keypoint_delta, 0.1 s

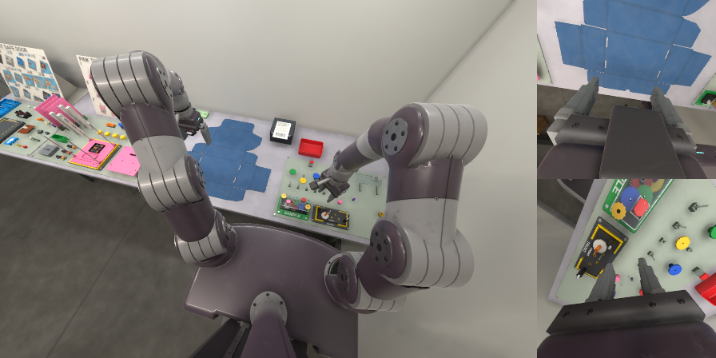R 232 654 303, 0 100 -1, -53 1 85, 42. L -288 541 495, 0 100 0, 97 0 -24, 94. Base. Camera 753, 0 87 50, 100 0 0

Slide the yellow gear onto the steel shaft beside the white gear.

R481500532513500514485499490 L500500499499500501499500501 B500500500
